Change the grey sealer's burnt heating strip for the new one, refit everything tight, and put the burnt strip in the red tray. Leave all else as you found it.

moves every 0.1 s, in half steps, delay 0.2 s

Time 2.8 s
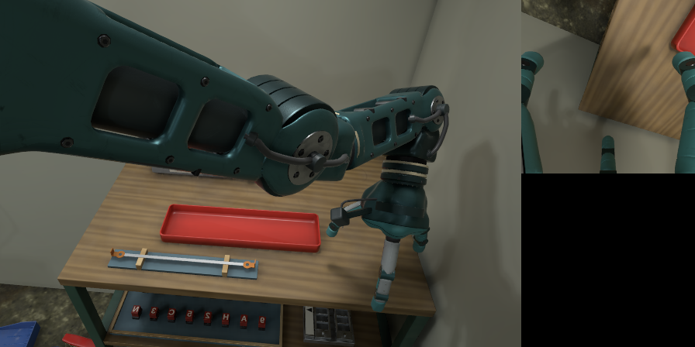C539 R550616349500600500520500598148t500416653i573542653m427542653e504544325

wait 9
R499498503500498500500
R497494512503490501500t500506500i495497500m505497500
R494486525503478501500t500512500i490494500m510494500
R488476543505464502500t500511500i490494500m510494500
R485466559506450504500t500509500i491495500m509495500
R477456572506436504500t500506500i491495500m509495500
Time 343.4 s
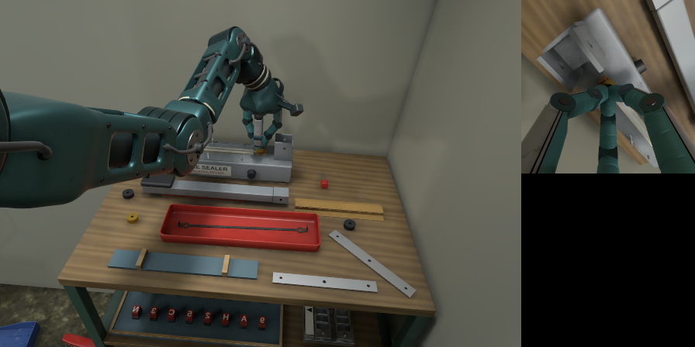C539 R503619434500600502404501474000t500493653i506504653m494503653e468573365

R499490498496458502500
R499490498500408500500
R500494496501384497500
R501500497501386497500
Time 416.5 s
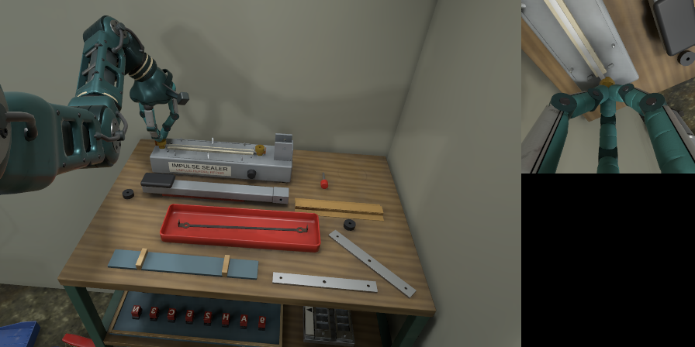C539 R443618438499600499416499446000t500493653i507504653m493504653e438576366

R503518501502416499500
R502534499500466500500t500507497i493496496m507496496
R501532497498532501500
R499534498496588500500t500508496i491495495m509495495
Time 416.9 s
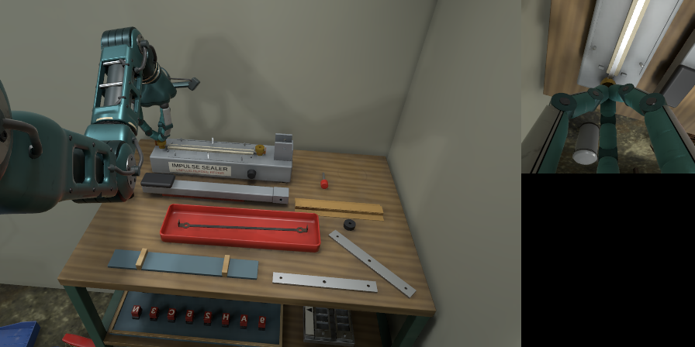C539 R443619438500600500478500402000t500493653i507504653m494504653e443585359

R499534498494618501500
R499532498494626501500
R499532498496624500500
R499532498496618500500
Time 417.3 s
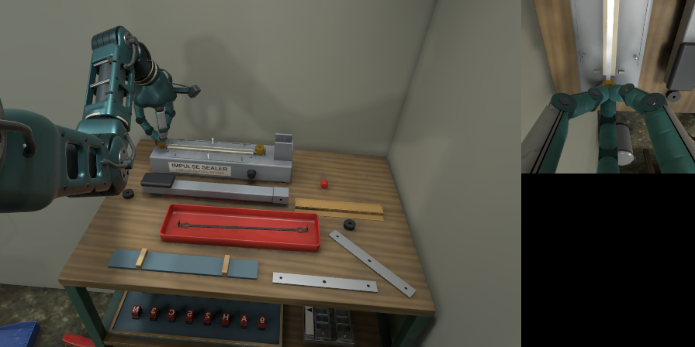C539 R443619438499600502437501422000t500494653i507504653m494504653e440581362

R499520498496588500500
R499500498496542500500
R499492498496482500500
R499492498499426498500
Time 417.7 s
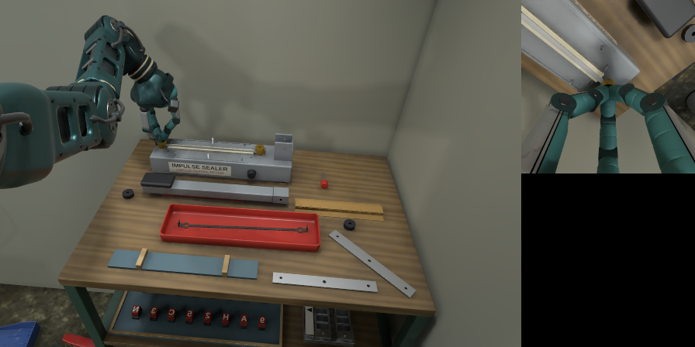C539 R443619438499600502401499489000t500494653i507504653m494504653e436567371

R500494496502390499500
R502496495502378499500
R504498498500376500500
R503502501499378498500
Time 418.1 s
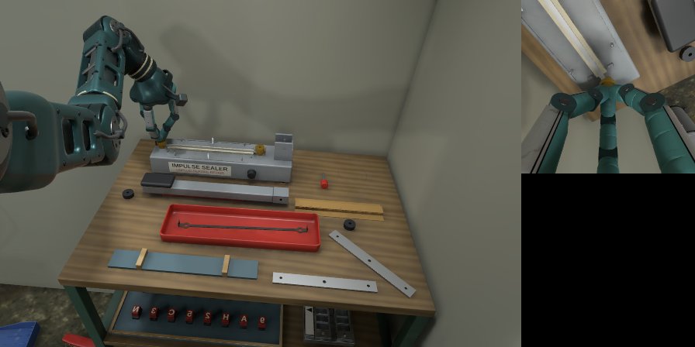C539 R443618438499600500413499450000t500493653i507504653m493504653e437576366

R503514501502408499500
R500532500502456499500
R501534497500520500500t500506498i494497497m506496497
R498532496496578502500t500508496i491495495m509495495
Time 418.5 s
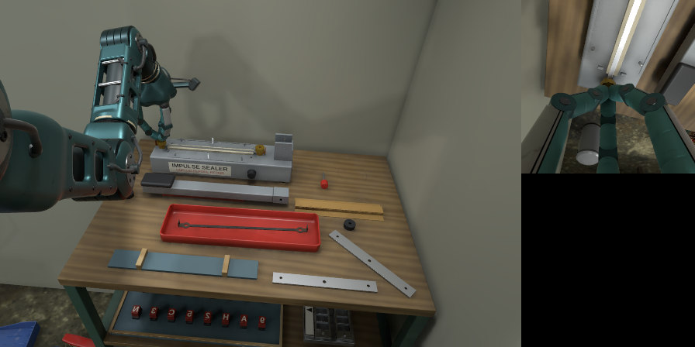C539 R443619438500600500477500403000t500493653i507504653m493504653e443584359

R499532498495612502500
R499534498494624501500
R498532496494624501500
R497532497496620500500
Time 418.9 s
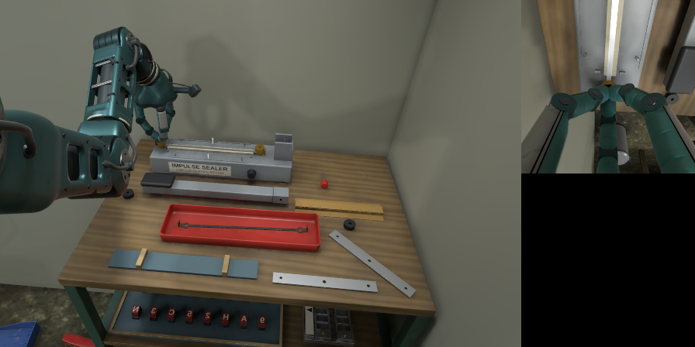C539 R443619438499600502440501420000t500494653i507504653m494504653e440581361

R498522496496598500500
R499504498496554500500
R497492499496496500500t500508497
R497492499497434499500
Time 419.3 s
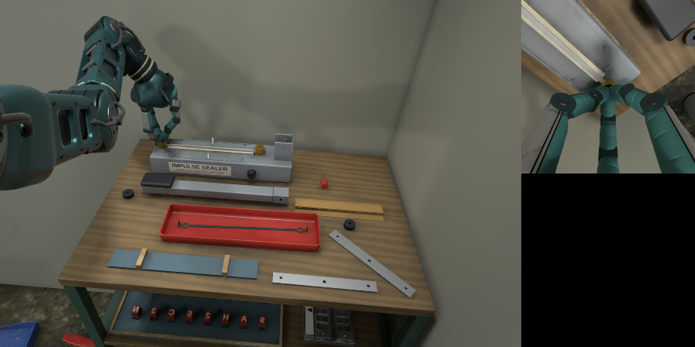C539 R443619438499600502401499487000t500494653i507504652m494504653e436568371

R500492496499394498500
R504496494502380499500
R503498497502378499500
R502502499500378500500
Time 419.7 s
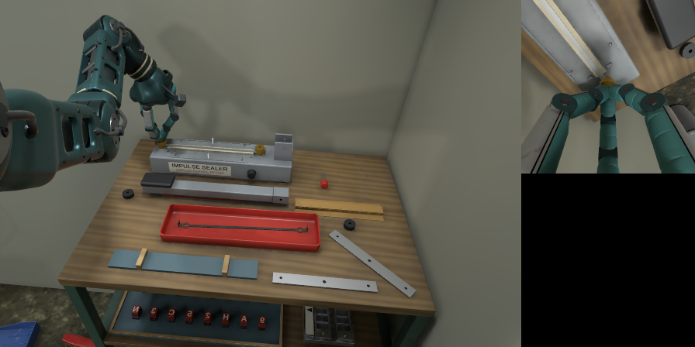C539 R443618438499600499411499454000t500493654i507504653m493504653e437575367

R501510502500400500500
R503528501502446499500t500506497i494496497m506496497
R502536499500506500500
R500534496498566501500t500506497i493496496m508496496
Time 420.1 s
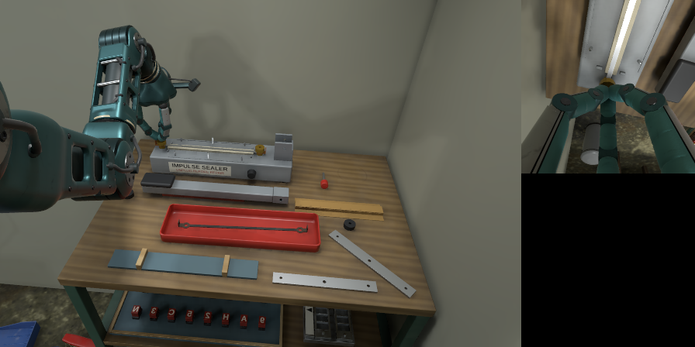C539 R443619438500600500474500403000t500493654i507504653m493504653e443584360

R501534497494608501500t500508496i491495495m509495495
R499534498494624501500
R499532498494624501500
R498532496496620500500
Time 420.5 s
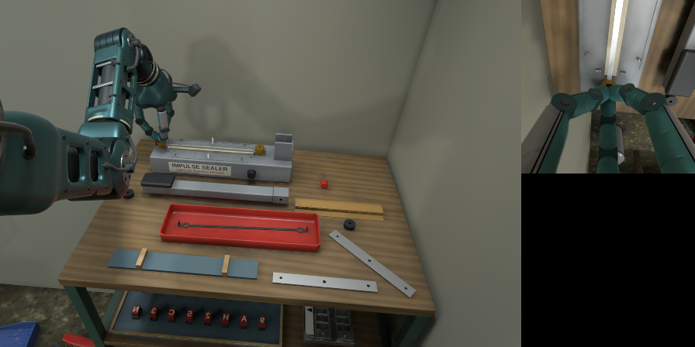C539 R443619438499600502444501417000t500494653i507504653m493504653e441582361

R498526496496604500500
R498508496496562500500
R499494498496510500500
R499492498497448499500
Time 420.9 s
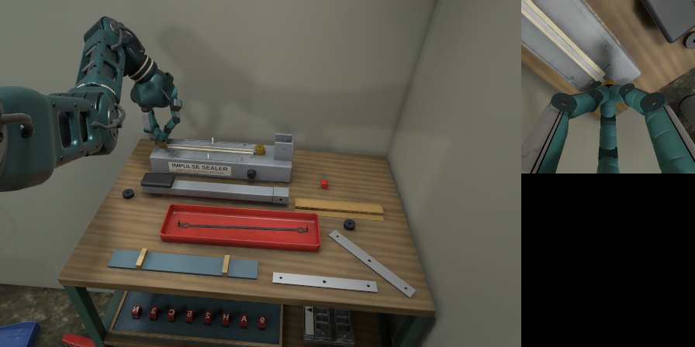C539 R443619438499600502401500484000t500494653i507504653m493504653e436568371

R500492496499402498500t500508496
R501496493500380500500
R503498497502376499500
R503500501502376499500
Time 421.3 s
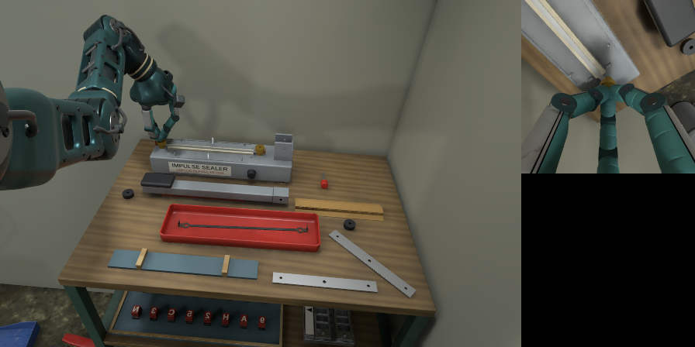C539 R443618438499600500409499458000t500493653i507504653m493504653e437574367

R503508501502392499500
R503524501500436500500t500507497i492495496m508495496
R502536499500492500500t500506497i494496497m506496497
R499532498498556501500
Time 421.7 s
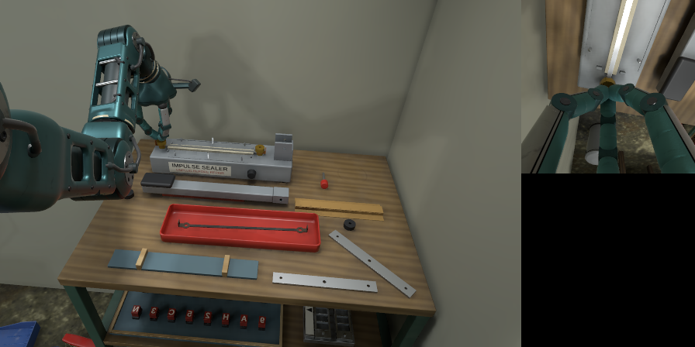C539 R443618438500600500472500404000t500493653i507504653m493504653e443584360

R499534498496602500500t500508496i491495495m509495495
R497534499494622501500
R497532499494626501500
R497532499496622500500
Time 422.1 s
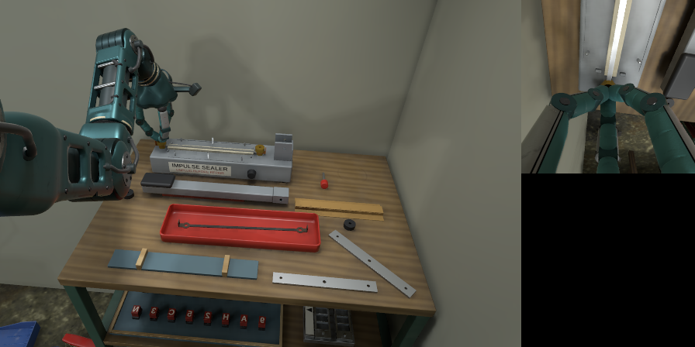C539 R443619438499600502448501415000t500494653i507504653m493504653e441582361

R499530498496610500500
R499512498496570500500
R499494498496520500500
R499492498497458499500
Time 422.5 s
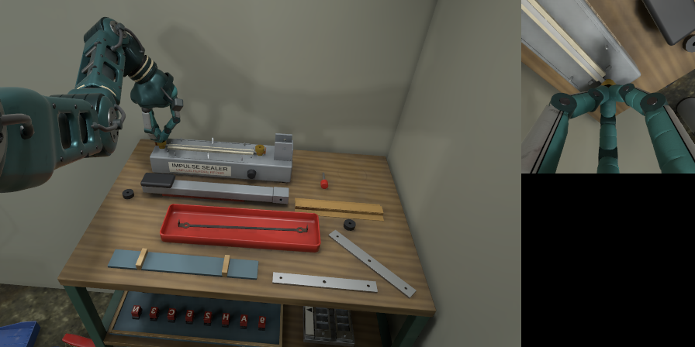C539 R443619438499600502402500482000t500494653i507504652m494504653e436568370

R499492498500408500500
R499496494502382499500
R502496495502378499500
R504500498501378497500
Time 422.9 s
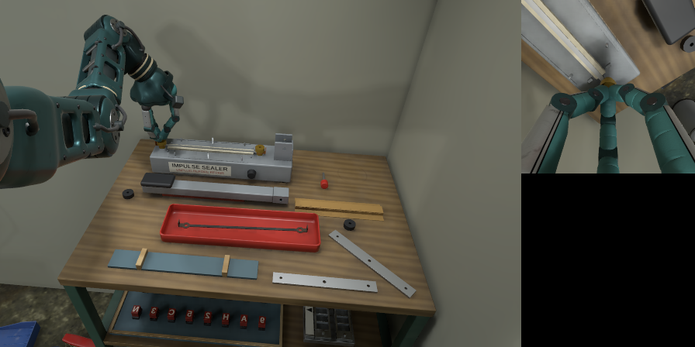C539 R443619439499600500408499462000t500493653i507504653m493504653e437573368

R503502503502386499500
R503502503500426500500
R502500499500472500500t500506497i494497497m506496497
R499498498
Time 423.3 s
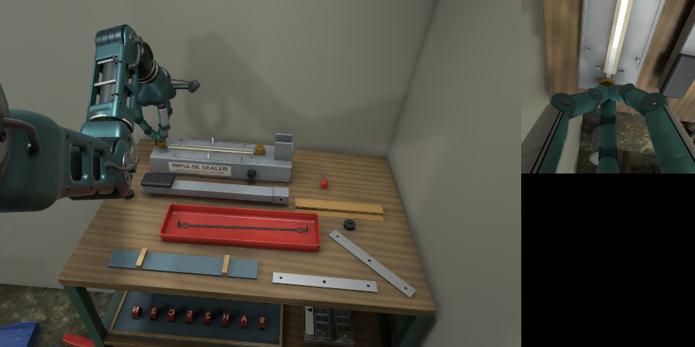C539 R443618438500600500469500405000t500493653i507504653m493504653e443584360

Rt500505497m506497497
hold
R500502500500500500500
R500512500
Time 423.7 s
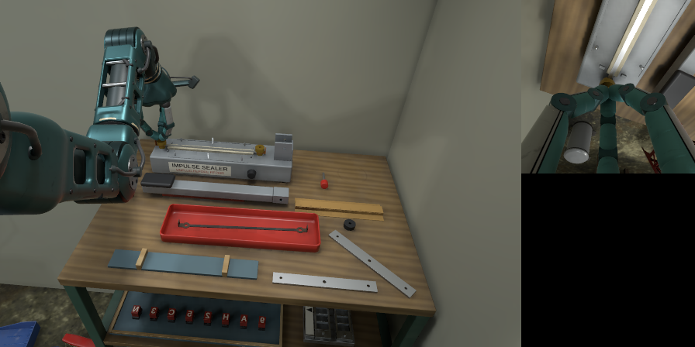C539 R443618438500600500481500402000t500493653i507504653m493504653e444584359

R499530498i495497497
R499534498500526500500m505497497
R499532498496574502500t500506497i493496496m507496496
R499532498495610502500t500508497i492495496m508495496
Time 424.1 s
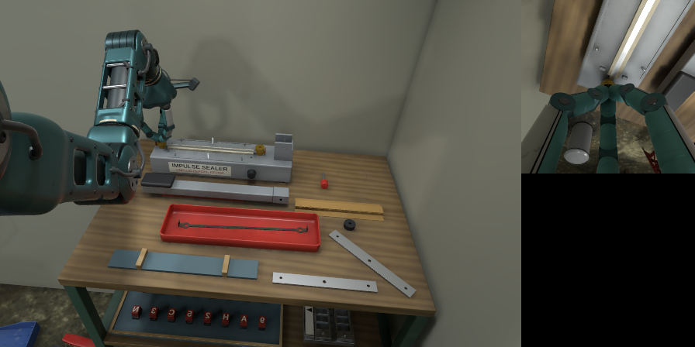C539 R443619438500600501481501402000t500493653i507504653m493504653e444585359

R499532498494624501500
R499532498496624500500i491495496m509495496
R499532498496618500500
R499524498496598500500
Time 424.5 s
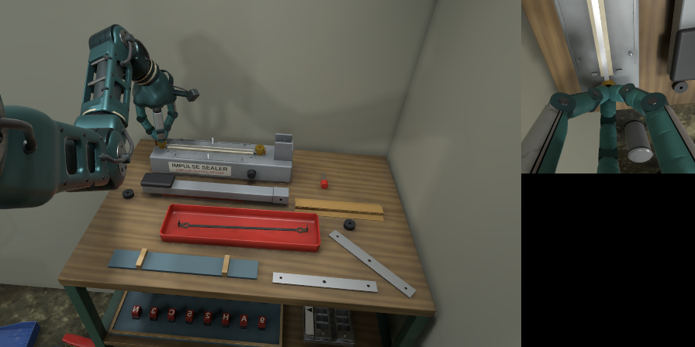C539 R443619438499600502425500434000t500494653i507504652m493504653e439579363

R499506498496556500500
R499494498496502500500
R499492498497440499500
R498492496500396500500t500508496
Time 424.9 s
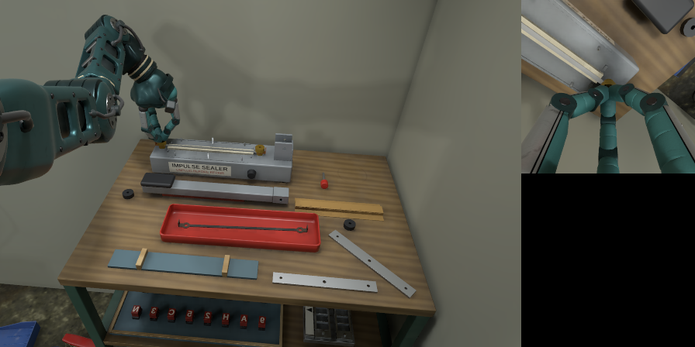C539 R443619438500600501400500494000t500494653i507504653m493504653e436566372

R500496496500378500500
R504498498500378500500
R504502500500378500500
R503512501502396499500
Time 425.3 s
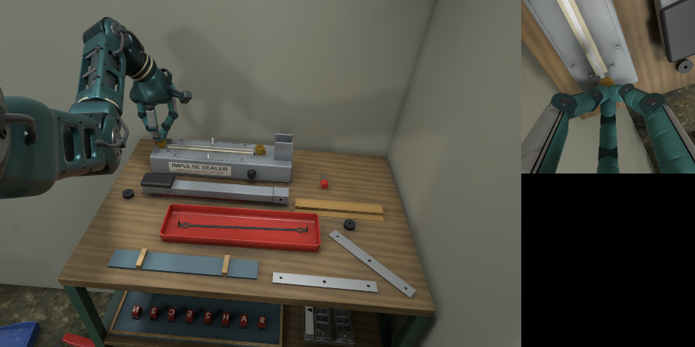C539 R443618438499600500422499437000t500493653i507504653m493504653e438578364

R503534501503440501500
R499546498501498502500t500507497i493496496m507496496
R500546496496562502500t500508496i491495495m509495495
R498546496494606501500
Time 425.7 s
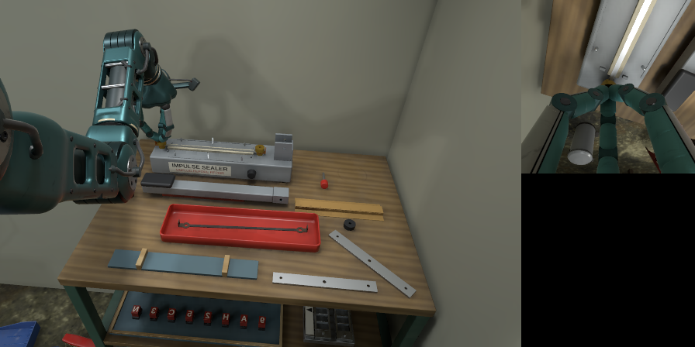C539 R443619439500600501481501402000t500494653i507504653m494504653e444585359

R498546496492622501500
R498544496492624501500
R497544497492618501500
R497540497493608499500
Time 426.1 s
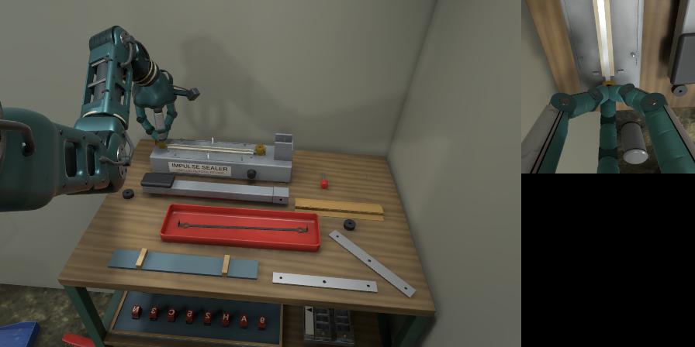C539 R443619439499600503428501430000t500494653i507504652m494504653e439580363

R498518496493568499500
R497496497496520500500
R497492497496458500500
R498492496500408500500
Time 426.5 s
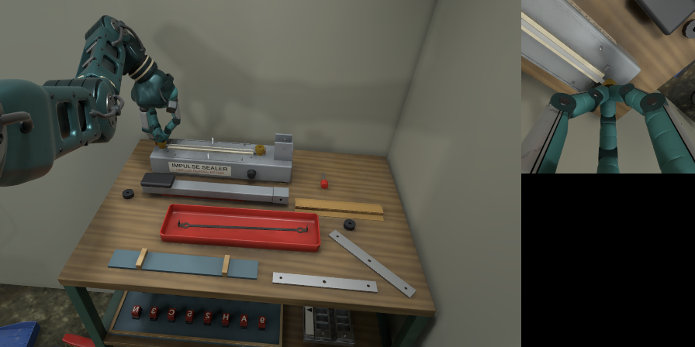C539 R444619439500600502400500492000t500494653i507504653m494504653e436566372

R503494492502384499500
R504496494502378499500
R504500498500376500500
R502506504500386500500
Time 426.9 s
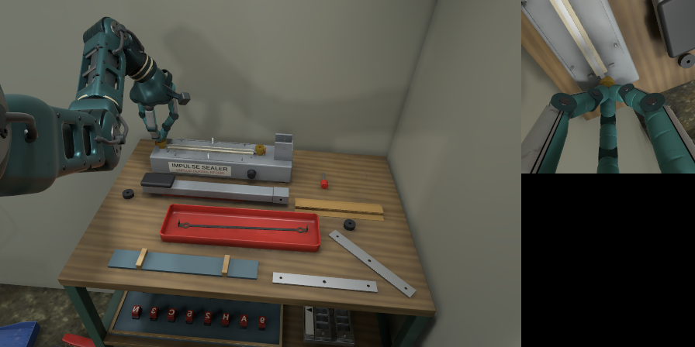C539 R443618438499600500418499443000t500493653i507504653m493504653e438577365

R501528502502426499500
R502546499502478499500t500506498i494497497m506496497
R500544496498544501500t500507497i492496496m508496496
R500546496494596501500t500508496i491495495m509495495
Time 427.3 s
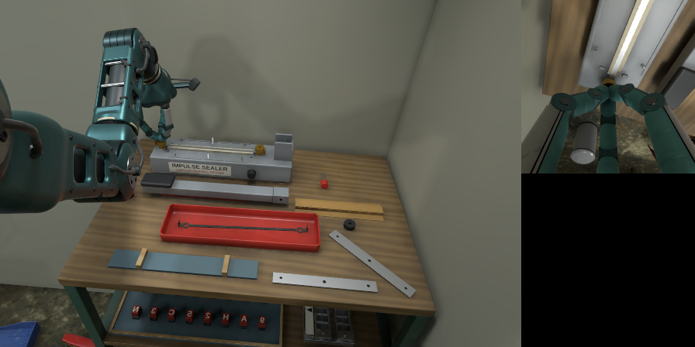C539 R443619439500600501479500402000t500494653i507504653m494504653e444584359

R498546496492622501500
R498546496492626501500
R498544495492620501500i491495496
R499544494492614501500
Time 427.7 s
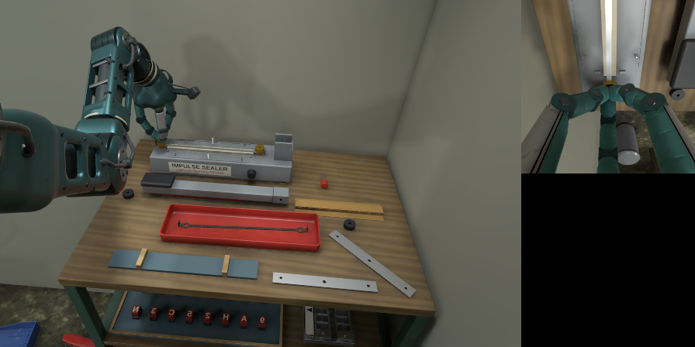C539 R443619439499600503433502426000t500494653i507504652m494504652e440581362

R500526491493580499500
R499500487493538499500
R499492487
R499492494
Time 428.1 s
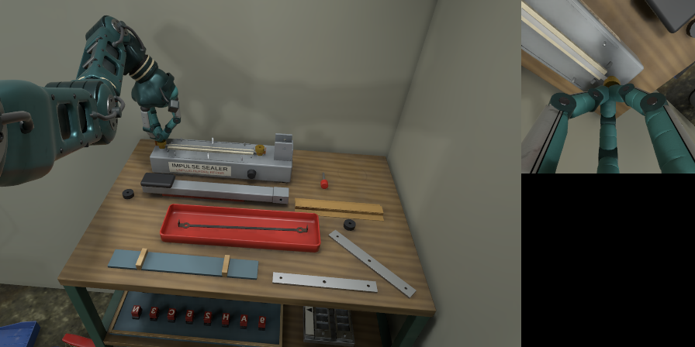C539 R443619440499600503401500490000t500494652i506504652m493504653e436566372

hold
hold
hold
hold
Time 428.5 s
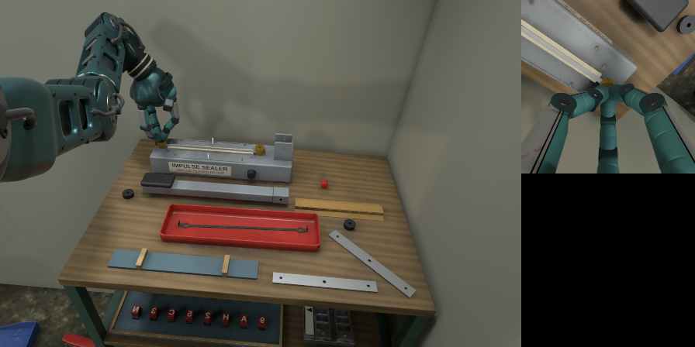C539 R443618438499600500400499494000t500493653i507504653m493504653e436566372

hold
R501500502
Rt500506498i494497497m506496497
hold
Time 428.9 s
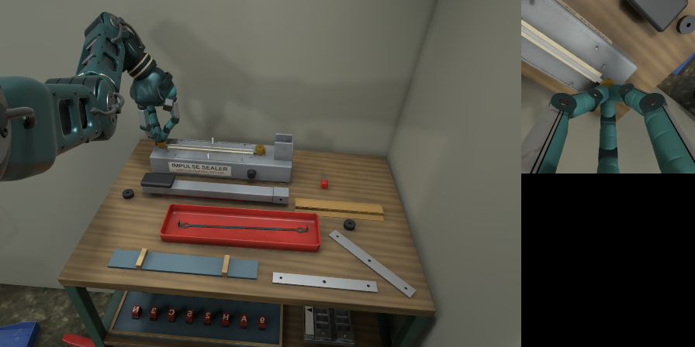C539 R443618438500600500400500495000t500493653i507504653m493504653e436566372

Rt500505497
Rt500505497i495497497m506497497
hold
R500500500500488500500
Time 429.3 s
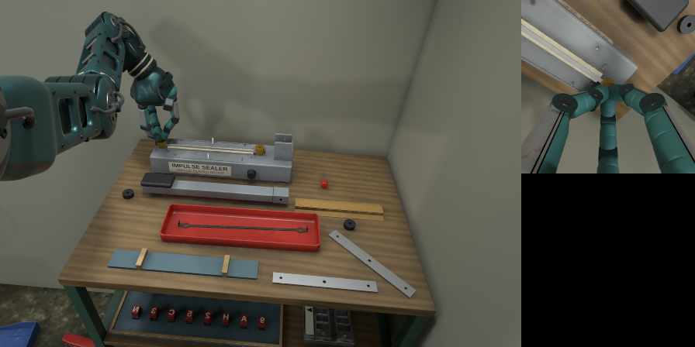C539 R443618438500600500400500495000t500493654i507504653m493504653e436565372

R500500500500446500500
R499506498500416500500
R501528497500438500500
R502544499500482500500
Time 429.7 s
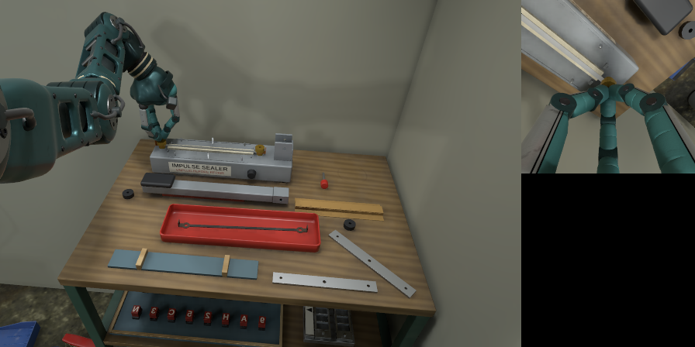C539 R443618439499600500402499479000t500493653i507504653m493504653e436569370

R499544498500524500500t500506497i493496496m507496496
R500544500496548500500t500507496i492495495m508495495
R500544500494560501500t500507497
R499538498494558501500
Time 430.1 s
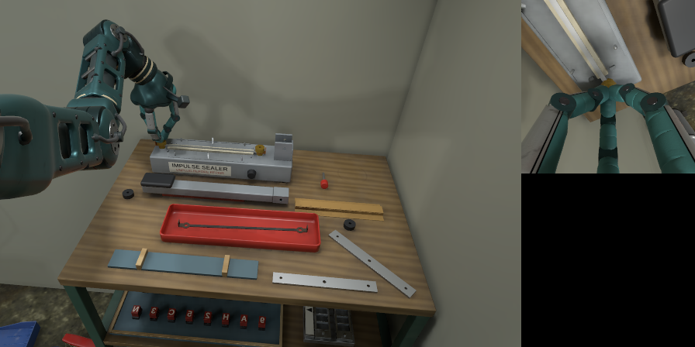C539 R443619438500600503409501460000t500494653i507504652m493504653e437573367

R498514496496536502500t500507497i491495496m509495496
R498494495
R500492496496504500500
R501492497t500508497
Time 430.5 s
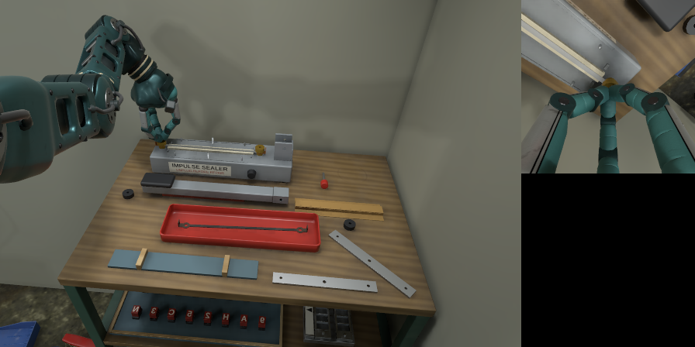C539 R443619439500600502400500493000t500494652i507504652m493504652e436565372

R500494496
hold
R500500500500490500500t500508496
R499502503501448502500
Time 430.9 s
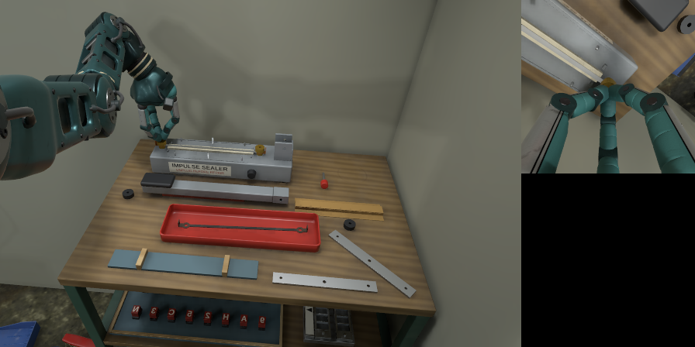C539 R443618438500600500400500495000t500493653i507504653m493504653e436565373

R500508500501416502500
R501528497502436499500t500506497i494496497m506496497
R502542499501480497500
R499544498498522501500t500507497i492495496m508495496
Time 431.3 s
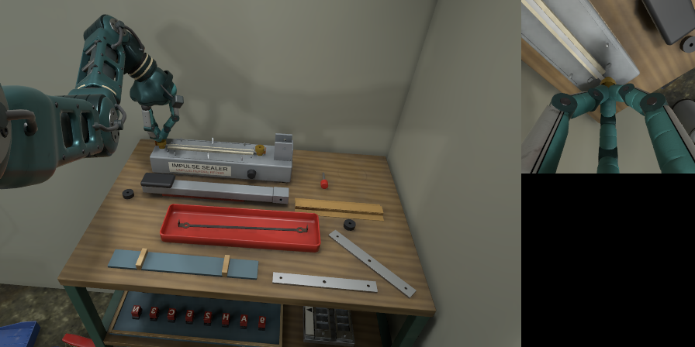C539 R443619439499600500407499463000t500493653i507504653m493504653e437573368

R500544500496548502500i491495495m509495495
R500544500494562501500
R499538498494558501500t500507497
R500516496494536501500
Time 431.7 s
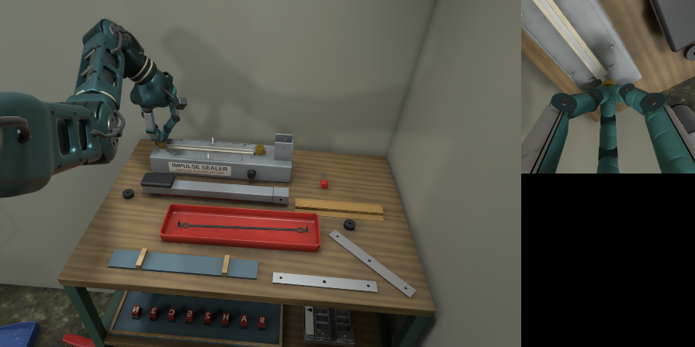C539 R443619439500600503405501468000t500494653i507504653m494504653e437572368

R499496494
R500492496
hold
R500494496t500508496
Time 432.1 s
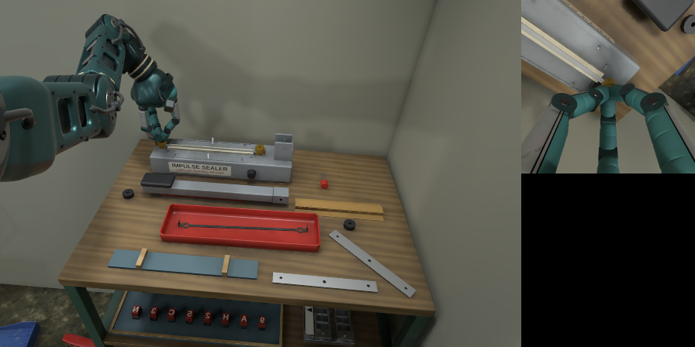C539 R443619439500600500400500494000t500494653i507504653m493504653e436565372

hold
hold
R507484501t500507496
R522468499t500500498i498499498m502499498
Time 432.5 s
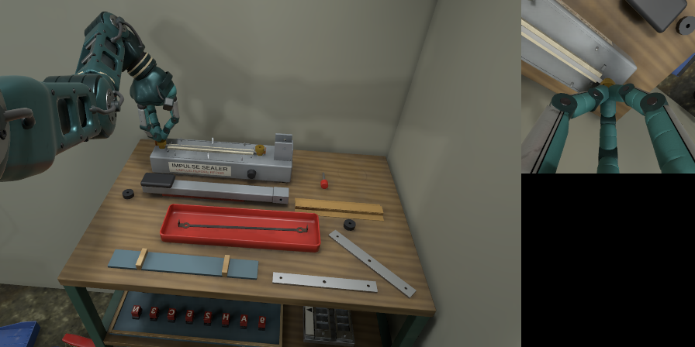C539 R443618438500600500400500494000t500493653i507504653m493504653e436565372

R548464494500496500500t500487499i510506499m490506499
R574474489498492501500t500480500i517510500m483510500
R593482487498490501500t500482500m484509500
R603484486498490501500
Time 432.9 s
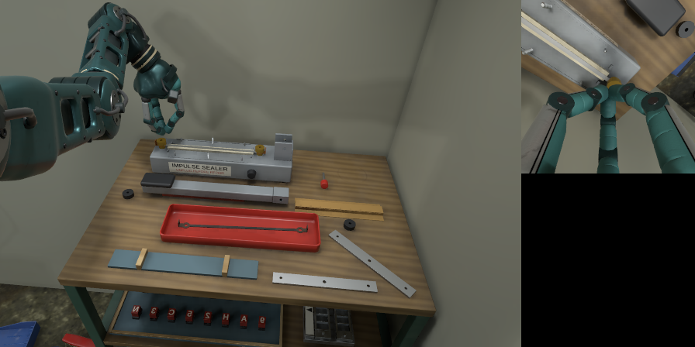C539 R448613438500600500400500493003t500490652i508505652m492505652e438566372

R606486483498488501500
R605484479498488501500
R603488476497488499500
R603488476497490499500
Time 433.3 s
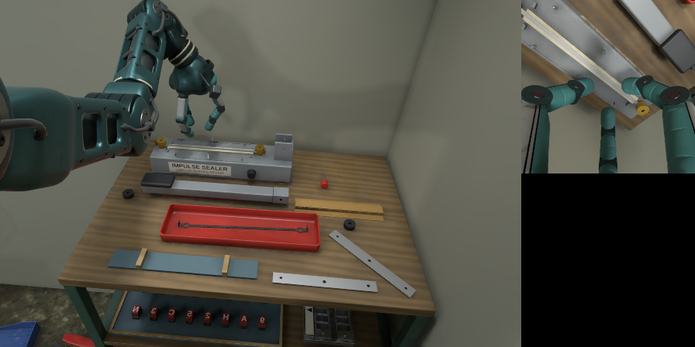C539 R469609435499600499401499486038t500473652i524514653m477513652e450571370

R605490475498490501500
R604492473498488501500
R602496469498488501500
R602502467499490498500
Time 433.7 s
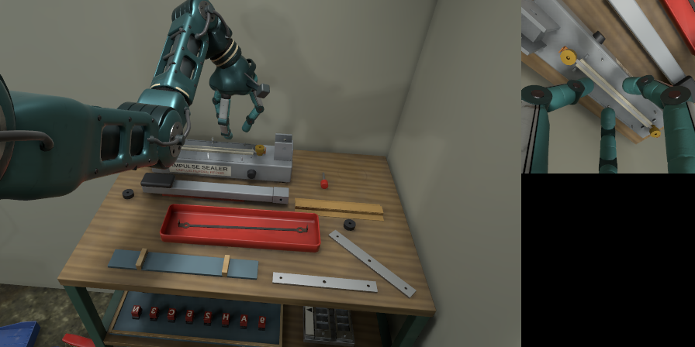C539 R490607429499600497403498478039t500472652i524514653m476514652e462573367

R601510466499490498500
R598520465498490501500
R594534464498490501500
R589544464500490500500
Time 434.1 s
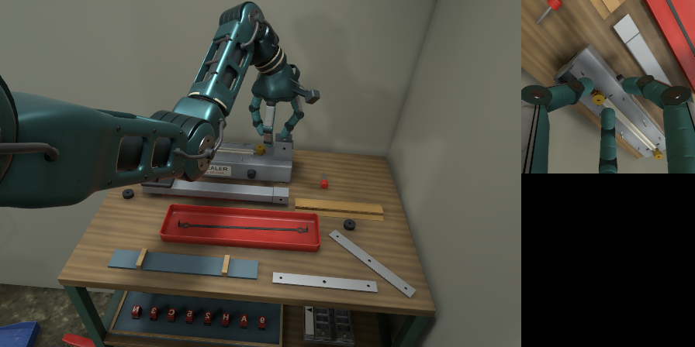C539 R512607422499600496405498470039t500472652i524514653m476514652e473574363

R586552461499490498500
R583552460499490498500
R579552462498490501500
R572548465498492501500
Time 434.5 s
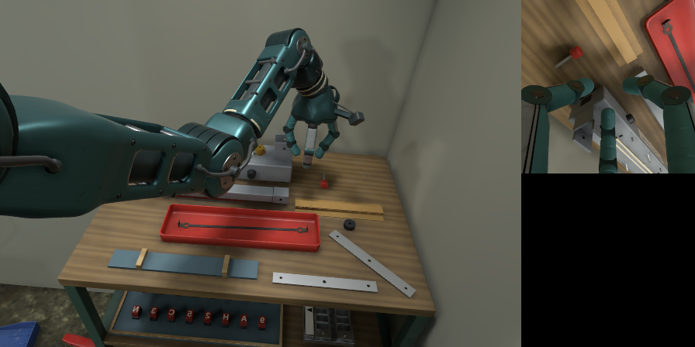C539 R531616414499600494407497463039t500472652i524514653m476514652e483576357

R556538473500494500500
R538524483501496497500
R520512491
hold
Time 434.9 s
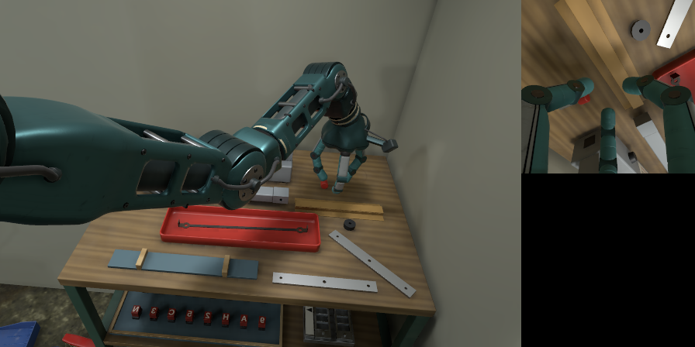C539 R546625407498600493410495457039t500472652i524514653m476514652e490576352

R500500500500500500500
hold
hold
hold
